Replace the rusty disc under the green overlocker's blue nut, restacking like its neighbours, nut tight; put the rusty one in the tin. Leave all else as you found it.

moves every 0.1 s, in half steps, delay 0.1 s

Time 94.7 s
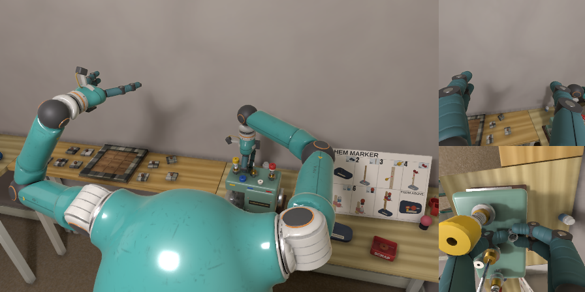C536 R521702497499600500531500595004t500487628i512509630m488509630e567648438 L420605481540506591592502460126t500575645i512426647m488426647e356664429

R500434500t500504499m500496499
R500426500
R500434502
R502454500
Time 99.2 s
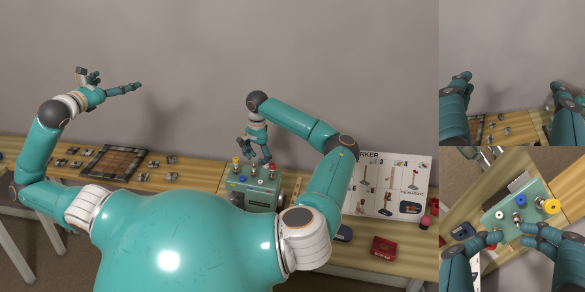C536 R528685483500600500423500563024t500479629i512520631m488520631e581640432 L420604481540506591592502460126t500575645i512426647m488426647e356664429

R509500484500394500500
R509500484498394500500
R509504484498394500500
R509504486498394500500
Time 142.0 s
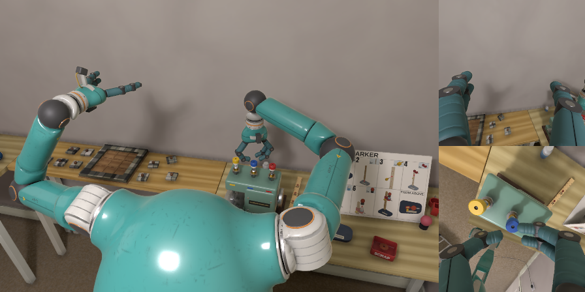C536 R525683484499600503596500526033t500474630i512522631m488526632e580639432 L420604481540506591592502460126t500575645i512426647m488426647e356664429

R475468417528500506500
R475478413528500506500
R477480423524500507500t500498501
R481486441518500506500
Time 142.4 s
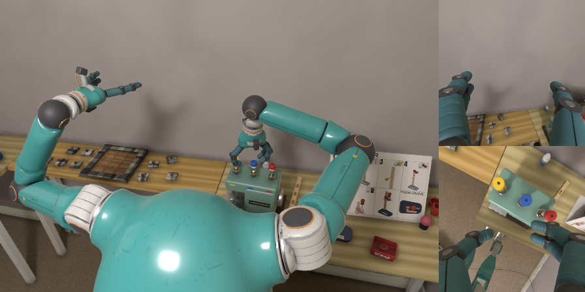C536 R520676467495597523596498526060t500461638i512538638m488538638e590637425 L420604481540506591592502460126t500575645i512426647m488426647e356664429

R487492460511500504500
R494496481504498501500
hold
R500500500500500500500
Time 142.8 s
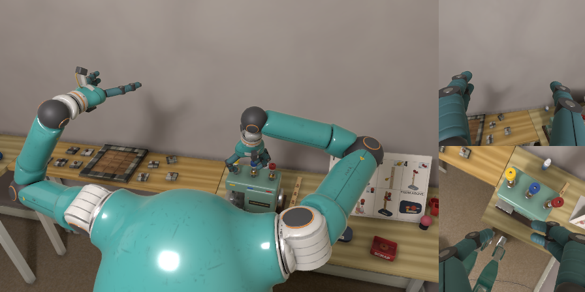C536 R517674460493595530596498527060t500461637i512538639m488538638e591636424 L420604481540506591592502460126t500575645i512426647m488426647e356664429

hold
hold
hold
hold
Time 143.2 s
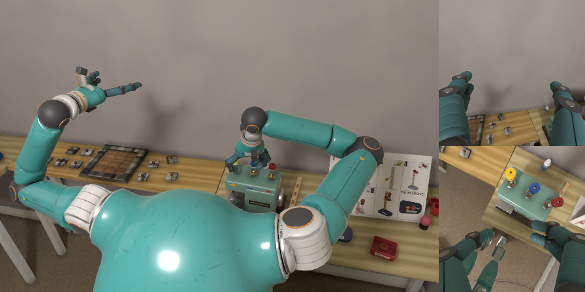C536 R517674460493595530596498526060t500461637i512538639m488538638e591636424 L420604481540506591592502460126t500575645i512426647m488426647e356664429

hold
hold
hold
hold
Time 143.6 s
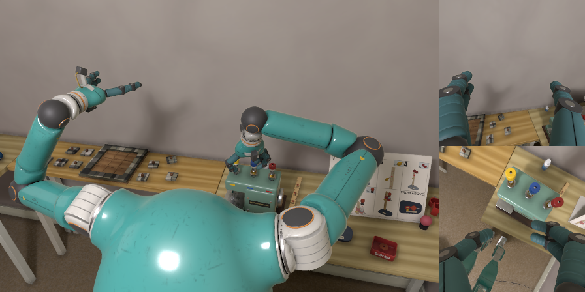C536 R517674460493595530596498526060t500461637i512538639m488538638e591636424 L420604481540506591592502460126t500575645i512426647m488426647e356664429

hold
hold
hold
hold
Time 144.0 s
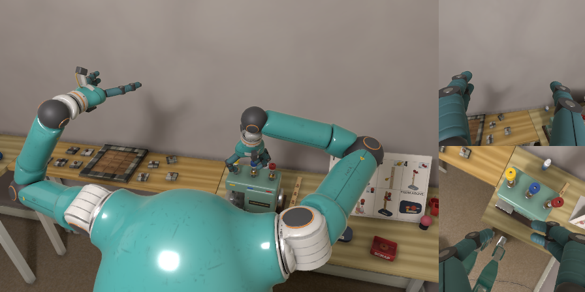C536 R517674460493595530596498526060t500461637i512538639m488538638e591636424 L420604481540506591592502460126t500575645i512426647m488426647e356664429

done
